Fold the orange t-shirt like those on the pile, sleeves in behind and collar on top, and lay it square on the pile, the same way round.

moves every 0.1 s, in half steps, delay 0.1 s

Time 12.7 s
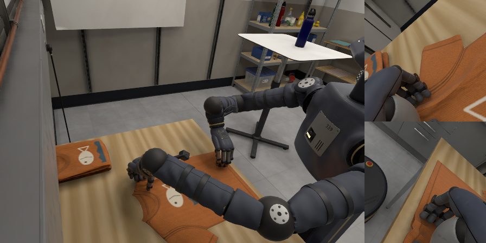C534 R554659421500600500545500411035t515520625i521570626m504571626r488571622l473572609e581638502 L483660385500600500546500411034t515479624i521429626m504429625r488429622l472425609e561616327

R502504495t500505500i500493500m500495500r500495500l500495500 L502504493t500496500i500506500m500505500r500505500l500505500
R502504495t500506500i500493500m500495500r500495500l500495500 L502504493t500496500i500506500m500505500r500505500l500505500
R500504496t500506500i500493500m500495500r500495500l500495500 L502504493t500496500i500506500m500505500r500505500l500505500
R500504496t500506500i500492499m500495500r500495500l500495500 L504504492t500496500i500506500m500505500r500505500l500506500
R500504496t500506500i500492499m500495500r500494500l500495500 L504504492t500496500i500507499m500505500r500505500l500506500
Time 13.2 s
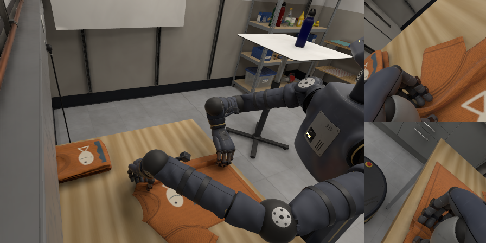C534 R555659420500600500545500411020t515527625i521561626m504563625r488563622l472564609e581638501 L483660383500600500546500411020t515473624i521438626m504437625r488437622l472433609e562616325

R502504495t500506500i500493500m500495500r500494500l500495500 L502504493t500496500i500507499m500505500r500505500l500506500
R502504495t501507500i500494500m500495500r500494500l500495500 L502504493t500496500i500506500m500505500r500505500l501506500
R502504495t501507500i500493499m500495500r500494500l500495500 L504502492t500495500i500505500m500505500r500505500l501506500
R502504495t501508499i500494498m500495500r500494500l500495500 Lt500495500i500505500m500505500r500505500l500506500
R502504495m500494500r500494500l500495500 L500504496t500495500i500506499m500505500r500506500l500506500
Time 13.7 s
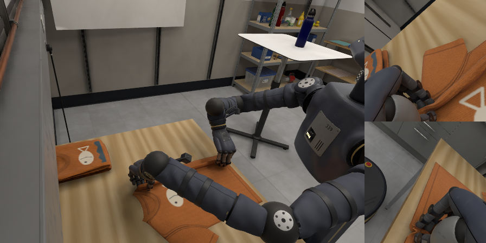C534 R556659419500600500545500411005t514534625i521552626m504555626r488554622l472556609e581638500 L484660382500600500546500411005t515467624i521447626m504445625r488445622l473442610e562616324

Rt501505499i500498500m500494500r500495499l501495500 Lt500494500m500505500r500506500l500506500
Rm500493500l501496500 Lt500493499i500505498m500506499r500505500l500505500
Rt503523492i499490496m500495497 Lt501488496i499507497m500503498
Rt505539482i497480491m501492494 Lt503471488i498517493m500508496
Rt508550470i496473485m501488491 Lt506457477i497525488m501512493
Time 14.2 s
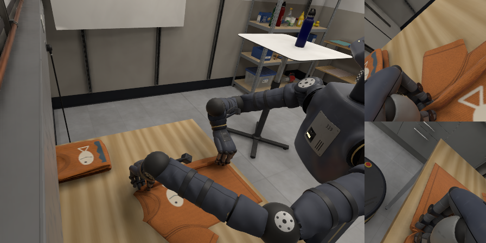C534 R556659418500600500545500411001t514534626i521550626m504550627r488547621l473549609e580639500 L484659381500600500546500411001t515465625i522449626m504449626r488453622l472451610e563616323

Rt507549471 Lt507454472i497528485m501514492
Rm500487492
hold
hold
Rm500486492 Lt506455473
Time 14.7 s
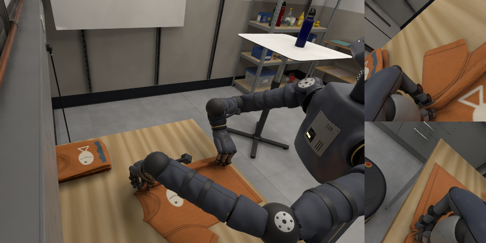C534 R556659418500600500545500411000t514536625i522550626m505552626r488547621l473549609e580639500 L484660381500600500546500411000t516463625i521450626m507449626r488453622l472451610e563616323

Lm498514492
R499500498 L502500499
R501492497 L503492497
R504482494m503487493 L502482493
R505476492 L503474490
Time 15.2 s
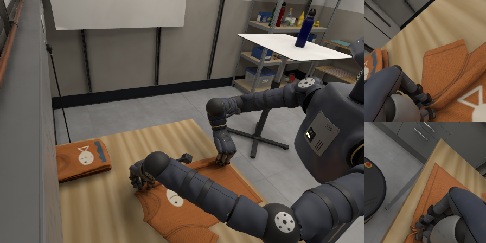C534 R556659418500600500545500411000t514537625i522550626m502551625r488547621l473549609e580638500 L484659381500600500546500411000t516463625i522450626m505449626r488453622l472451610e563616323

R507474489 L505472490
R507474489t507547472 L506472487
R508470486 L508472486
R509468484 L509470484
R512468481 L509466479e508482476
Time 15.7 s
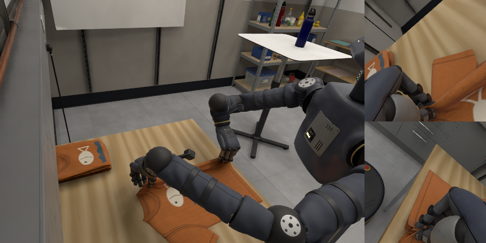C534 R558652415500600500545500411000t515538625i522551626m502549624r488547621l473549609e577636498 L486652378500600500546500411000t516463625i522450626m505449626r488453622l472451610e563614319

R511466479 L511464479e504480477
R513464478 L511464477e509484478
R513464478 L512464476e509486478
R514464475 L512464474
R514464474 L514464475
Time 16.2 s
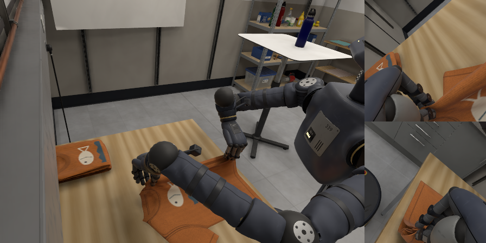C534 R561643409500600500545500411000t515538625i522551626m502549624r488547621l473549609e572633493 L488643372500600500546500411000t516463625i522450626m505449626r488453622l472451610e565609313

R514464474 L514464474
R515466473 L514464474
R515466473 L513464472
R514466475 L514466474
R514468475 L512468474
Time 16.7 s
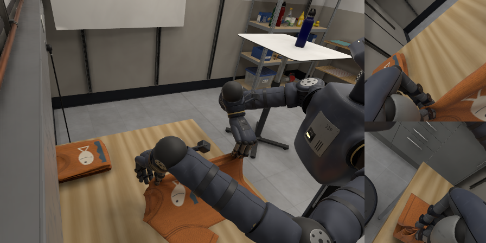C534 R564633402500600500545500411000t515538625i522551626m502549624r488547621l473549609e567628486 L492633365500600500546500411000t516463625i522450626m505449626r488453622l472451610e568606307

R514470475 L512470476
R512472476 L512470476
R511472479 L511474479
R512476481 L509476479
R511480483 L508478482
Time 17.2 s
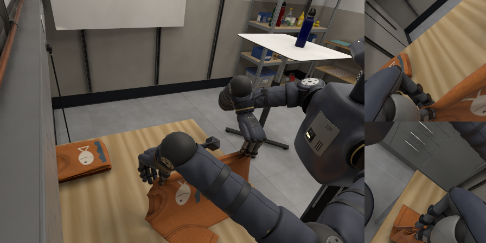C534 R568625396500600500545500411000t515538625i522551626m502549624r488547621l473549609e563623479 L495625359500600500546500411000t516463625i522449626m505449626r488453622l472451610e570603303

R508484488 L508482486
R504490494
hold
hold
hold
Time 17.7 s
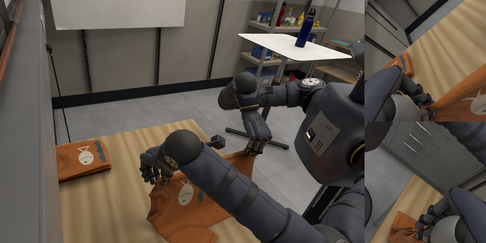C534 R569622393500600500545500411000t515538625i522551626m502549624r488547621l473549609e562620476 L497622356500600500546500411000t516463625i522449626m505449626r488453622l472451610e571602301

hold
hold
hold
hold
hold
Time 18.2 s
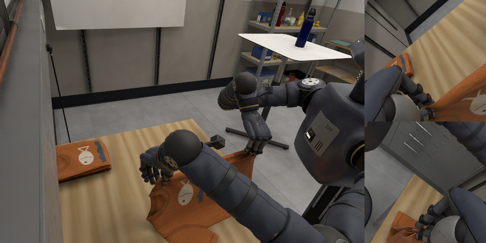C534 R569622393500600500545500411000t515538625i522551626m502549624r488547621l473549609e562620476 L497622356500600500546500411000t516463625i522449626m505449626r488453622l472451610e571602301

hold
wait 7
R498506505497500499500 L498504505
R495510510 L495510510
R492514518497500497500 L491514516
R491516521495500498500 L490516519498500501500
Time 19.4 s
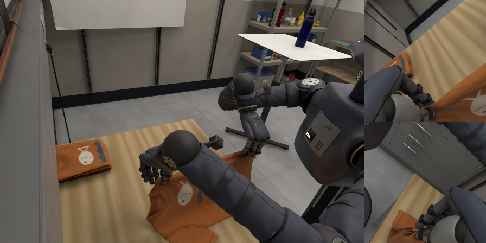C534 R569623394501600499545499411000t515538625i522551626m502549624r488547621l473549609e563622477 L496623357500600500546500411000t516463625i522449626m505449626r488453622l472451610e571602302

R491518521495500498500 L490518519497500499500
R489518521495500498500 L491520521e490500514
R488522524494500496500 L489520523e489496515
R488522524492500496500 L488520524498500501500e486504520
R488524526492500496500 L488522524497500499500e489508521
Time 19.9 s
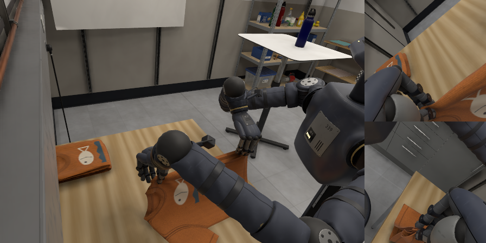C534 R566629400504600494545493411000t515538625i522551626m502549624r488547621l473549609e566627484 L493629363501600499546498411000t516463625i522449626m505449626r488453622l472451610e568603306

R488524526492500495500 L488526526497500499500
R486524525492500495500 L488524524
R488526524494500496500 L488526524497500499500
R488526524494500496500 L487526522
R488526524492500495500 L489524521497500499500
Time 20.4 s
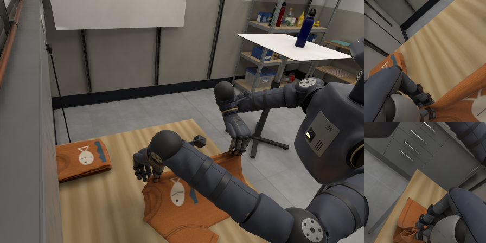C534 R562635406508599487545485412000t515538625i522551626m502549624r488547621l473549609e572634491 L490635369502600496546496411000t516463625i522449626m505449626r488453622l472451610e565605312

R489524523492500495500 L489524521
R491524521492500496500 L491522521497500499500
R492522518494500496500 L492522518
R491520516494500496500 L493520515
R493518515495500498500e514506516 L492518514498500501500
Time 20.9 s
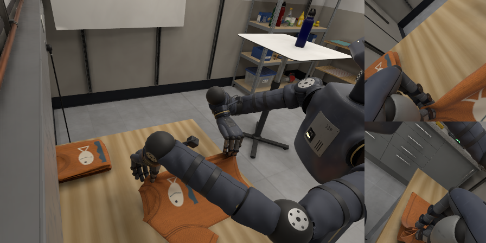C534 R560642412512597480544476413000t515538625i522551626m502549624r488547621l473549609e578639496 L487642375503600495546494411000t516463625i522449626m505449626r488453622l472451610e562606318

R494514513496500500500e512502515 L493512511
R498508507497500499500 L496506506
hold
hold
hold
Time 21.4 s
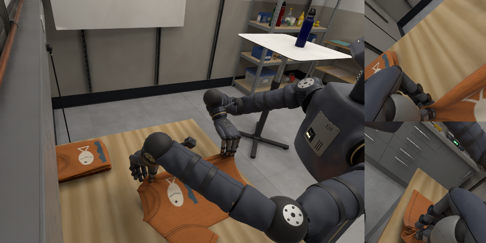C534 R559644414513596477543473414000t515538625i522551626m502549625r488547621l473549609e581640499 L486644376503600494546493411000t516463625i522449626m505449626r488453622l472451610e562607321

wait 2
R500500500 L501500502499500498500
R498504505497500499500 L498504505
R495510510495500498500 L495510510
R493516515494500496500 L494514513498500501500
R491518516494500496500 L492516514497500499500
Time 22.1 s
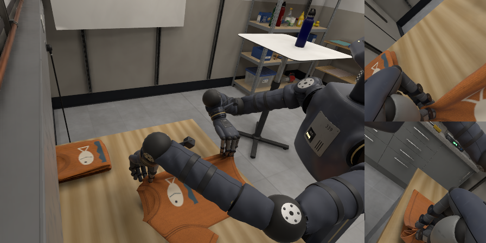C534 R558645414514596475543472415000t515538625i522551626m502549625r488547621l473549609e582641500 L486645377504600494546492411000t516463625i522449626m505449626r488453622l472451610e561607322

R490520519494500496500 L491518516
R490520519494500496500 L491520521497500499500
R491522521494500496500 L490522519
R491522521495500498500 L490522519
R492522518495500498500 L492524518
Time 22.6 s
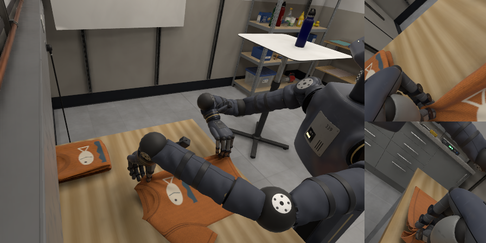C534 R556650419517594470542465416000t515538625i522551626m502549625r488547621l473549609e586644502 L483650382505600492545490411000t516463625i522449626m505449626r488453622l472451610e559608328

R492520518 L492522518
R490518519 L492518518
R490516519 L489514517
R493514515 L491512516
R494510513 L494508513
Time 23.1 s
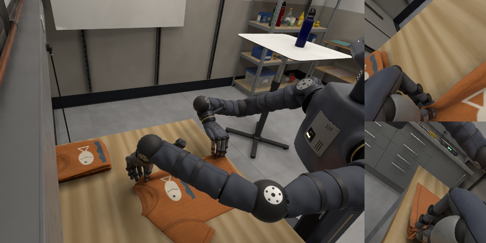C534 R553655424518593468542463417000t515538625i522551626m502549625r488547621l473549609e589645504 L481656387505600491545490411000t516463625i522449626m505449626r488453622l472451610e558610335

L496504508
R499502503
R500500500
hold
hold
R501500502503500501500t506540478i497477489m503492496r499504501l499503501 L499500503t504462479i497522489m500509494r499496500l499497500
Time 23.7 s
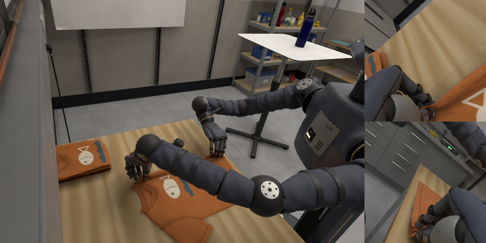C534 R552657426518593468542463417000t515538625i522551626m502549625r488547621l473549609e589645504 L480657388505600492546490412000t516463625i522449626m505449626r488453622l472451610e558610338

R500498504505500502500t502515493i499498498m501506500r499513502l497514502 L498500505t501487494i499500498m499493499r499485502l498486502
R498498505506500504500t500485500i500521500m501524502r498530502l498526501 L496498508503500501500t499515500i500477501m499480500r499474502l499473501
R496498506508500505500t500474500i500526500m501527501r499527500l501526499 L496498508t499525501i499476500m499477500r500476500l501473499
R498498507508500505500t501469500i499522498m502522499r501518498 L498500505503500501500t499530501i499478499m499482500r501485498
R498498507508500504500t500485500i499512499m501510499r502507498l502509498 L496500508503500501500t500514500i500488499m500488500r501491498l502491498
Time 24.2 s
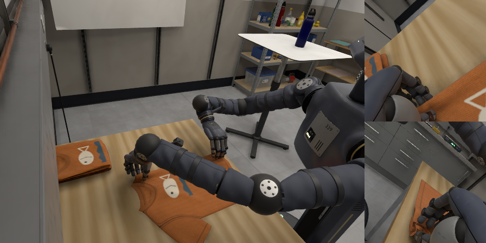C534 R552657427516595472543468416026t515528624i522568626m503570626r486573623l471573611e588644505 L479657390504600493546491411026t515473624i521432627m504432625r486429624l471427611e557610339

R496498506508500504500t500496500 L496500508503500501500i500495499m500495500
R496498506508500505500t500501500i500501500l500502500 L496498508503500501500t500499500
R498498505508500505500 L496498506503500503500t500499500
R498498505508500505500t500501500 L498498505t500499500
R498498505508500505500 L498500505503500501500
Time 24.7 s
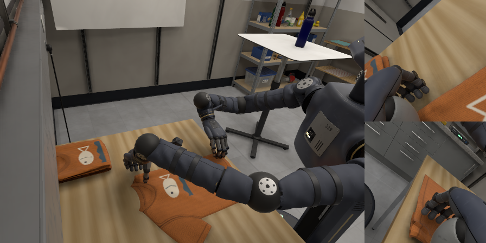C534 R551656429512597479544476413051t515514624i521579625m504580625r488580621l472582609e587642506 L478656392503600495546494411051t515487624i521420625m504421625r487421622l473418609e557610340

R498500507508500505500 L496500508503500501500
R496500508508500504500 L496500508503500501500
R496498506508500504500 L496500508503500501500
R498498505508500505500 L496500508503500503500
R498498505508500505500 L496498508503500503500
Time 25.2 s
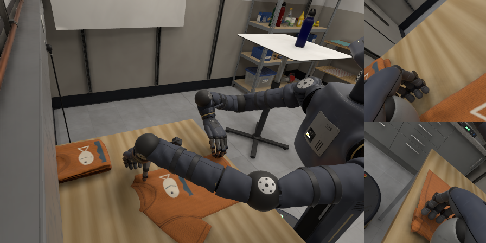C534 R550656431508599487545485412050t515514624i521579625m504580625r488580621l472582609e586640506 L477656394502600497546497411050t515486624i521420625m504421625r487421622l473418609e557610342

R498498507508500504500 L498498505503500501500
R498498507508500504500 L498500507503500501500
R498500505506500504500 L498500505
hold
hold
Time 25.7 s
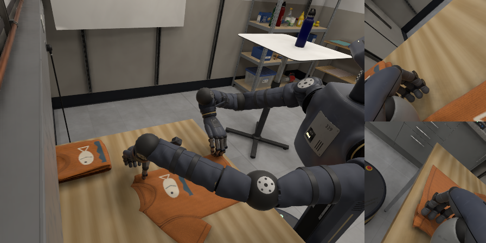C534 R549656433504600494545493411050t515514624i521579625m504580625r488580621l472582609e585638507 L476656395500600500546500411050t515486624i521420625m504421625r487421622l473418609e557611343

R500496500 L500498500
R500486500 L500488500
R500476500 L500474500
R503468497503500501500 L501464497
R504464494 L504462494
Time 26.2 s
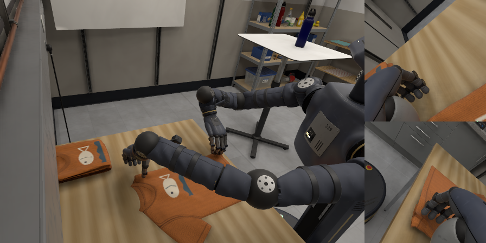C534 R549653433503600494545493411050t515514624i521579625m504580625r488580621l472582609e584637507 L476654396500600500546500411050t515486624i521420625m504421625r487421622l473418609e557609342

R507462489503500501500 L507462489e501484478
R508462482 L508462482e502482471
R512464474503500501500 L512462476e505484462
R518466468 L517466470
R522470462503500501500 L520470463
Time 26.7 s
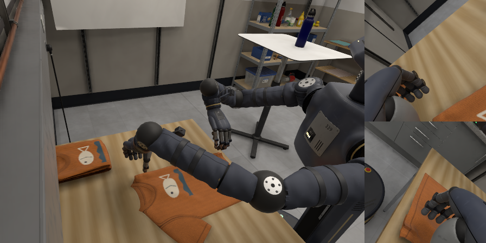C534 R551644429502600496545495411050t515514624i521579625m504580625r488580621l472582609e579633504 L478644392500600500546500411050t515486624i521420625m504421625r487421622l473418609e557605336

R524474455 L524472455
R527480447503500501500 L527478447
R530484442 L530484442
R533488439501500502500 L533488439
R534492436501500502500 L534492436
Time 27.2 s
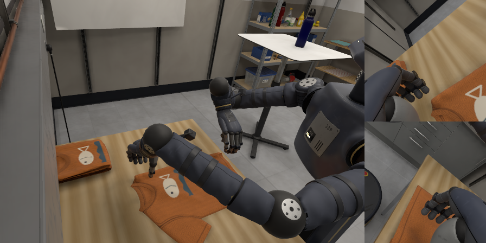C534 R557637417501600498545498411050t515514624i521579625m504580625r488580621l472582609e573631496 L484637379500600500546500411050t515486624i521420625m504421625r487421622l473418609e561605321

R534496436 L534496436
R532500437503500501500 L532500437
R530502444 L530504444
R527502452 L527502452
R517502472 L517502472e516498475
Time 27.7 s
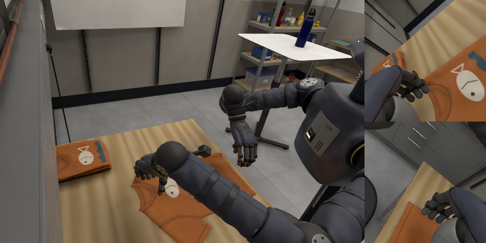C534 R566636400500600500545500411050t515514624i521579625m504580625r488580621l472582609e568631484 L493636363500600500546500411050t515486624i521420625m504421625r487421622l473418609e569608305

R505500492 L505500492e505496492
Le500496500
hold
R500500500
hold
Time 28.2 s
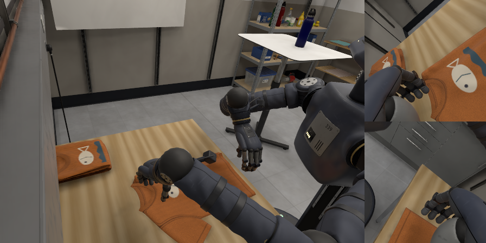C534 R568637397500600500545500411050t515514624i521579625m504580625r488580621l472582609e567631481 L495637359500600500546500411050t515486624i521420625m504421625r487421622l473418609e571608302

R499508498 L500506500
R499520498 L502520499
R499532496 L503532497
R497538497 L503540497
R496544495 L503546497
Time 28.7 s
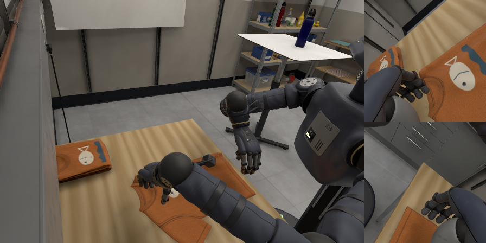C534 R567641396500600500545500411050t515514624i521579625m504580625r488580621l472582609e569633481 L495640359500600500546500411050t515486624i521420625m504421625r487421622l473418609e572609302

R498550494 L503548497
R496550495 L503548497
R496546495 L503546497
R497542497 L504542499
R499536496 L504536499
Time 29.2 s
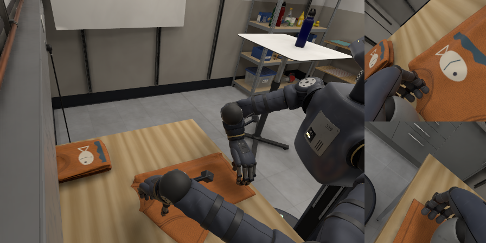C534 R566653395500600500545500411050t515514624i521579625m504580625r488580621l472582609e572639482 L496653358500600500546500411050t515486624i521420625m504421625r487421622l473418609e574615301

R499526498 L502526499
R499516498 L502516499
R500510500 L500510500
R500508500 L500508500
hold
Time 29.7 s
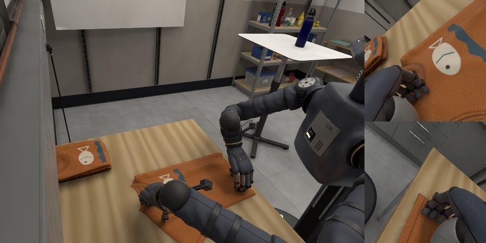C534 R566659394500600500545500411050t515514624i521579625m504580625r488580621l472582609e574642483 L496659358500600500546500411050t515486624i521420625m504421625r487421622l473418609e575618301

R500504500 L500504500
Lm500499500
hold
Ri501500501
R499504503t500505500i500495500m500495500r500495500l500495500 Lt500495500i500505500m500504500r500505500l500506500
R497504503 L497504503
R498504505t500505500i500495500m500495500r500495500 L496504506t500495500m500504500r500505500l500506500
R496504506t500504500i500496500m500495500r500495500l500495500 L496504508t500496500i500504500m500504500r500505500l500506500
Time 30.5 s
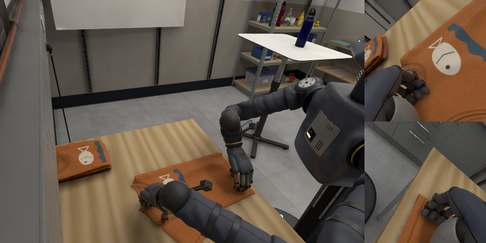C534 R566660394500600500545500411045t515516624i521576625m504576625r488576621l472578609e575642483 L496660358500600500546500411045t515483624i521423625m504424625r487424622l473423609e575619301

R496504506t500504500i500496500m500495500r500495500 L496504506t500496500i500504500m500504500r500505500l500506500
R496504506t500504500i500495500m500495500r500495500l500495500 L496504506t500496500i500504501m500504501r500505500l500505500
R496504508t500504500i500495500m500495500r500495500l500495500 L496504508t500495500i500504501m500504501r500505500l500505500
R496504508t500504500i500495500m500495500r500495500l500495500 L495504508t500495500i500504500m500504500r500505500l500505500
R496504506t500504500i500495500m500495500r500495500l501495500 L494504507t500495500i500506500m500505500r500505500l500505500
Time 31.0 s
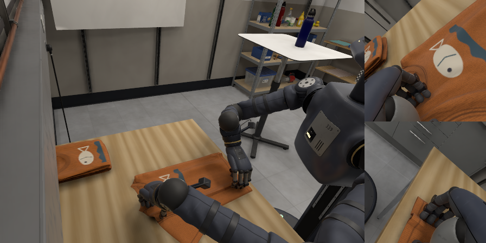C534 R565660396500600500545500411032t515522624i521570625m504569625r488569621l472571609e575642484 L495660360500600500546500411033t515479625i521430626m504431625r487432622l472431609e574619302

R496504506t500504500i500495500m500495500r500495500l501494500 L496504506t500495500i500505500m500505500r500505500l500505500e495496504
R496504506t500504500i500495500m500495500r500495500l500495500 L496504508t500495500i500505500m500504500r500505500l500505500e496492501
R496504508t500504500i500495500m500495500r500495500l500495500 L496504506t500494500i500505500m500505500r500505500l500505500e495496504
R496504508t500504500i500495500m500495500r500495500l500495500 L496504506t500494500i500505500m500504500r500505500l500505500
R496504508t500504500i500495500m500495500r500495500l500494500 L496504506t500494500i500505500m500504500r500506500l500505500
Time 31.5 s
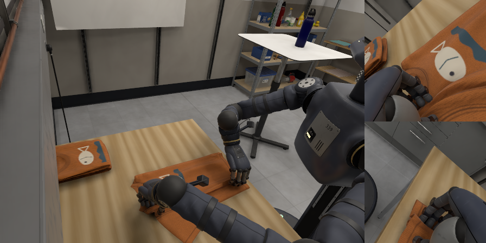C534 R564659397500600500545500411019t515528624i521562625m504562625r488561621l472563609e575642485 L494660362500600500546500411018t515472625i521439625m504438625r487440622l472439609e573618304

R496506506t500504500i500495500m500495500r500495500l500494500 L496504506t500494500i500505500m500504500r500506500l500505500
R496506506t500504500i500495500m500495500r500495500l500494500 L496504506t500494499i500505500m500504500r500506500l500505500
R498504505t500504500i500494500m500495500r500495500l500494500 L496504506t500493499i500506500m500504500r500506500l500505500
Rt500504500i500494500m500495500r500495500l500494500 Lt500493499i500506499m500505500r500506500l501505500
R499506503t500505500i500494499m500495500r500495500 Li500506499m500505500l501504500
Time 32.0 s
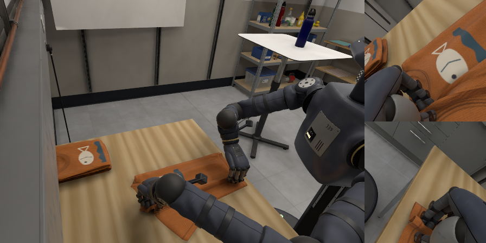C534 R564659398500600500545500411006t515534624i521555626m504554625r488553622l472553610e575641486 L494660363500600500546500411005t515465625i521446626m504445625r487449622l472447609e572618305

Rt500506500i500493498m500495500r500496500 Lt500498500i500506499m500505500
Rt500507500m500495500r500497500 Lt499498499m500506499
Rt501512496i500493497m500497498 Lt500495499i500503499m500504499
Rt503530487i498483493m501491495 Lt501476492i499510496m500505497
Rt506544475i497474487m501486492 Lt504460482i498519491m501509494
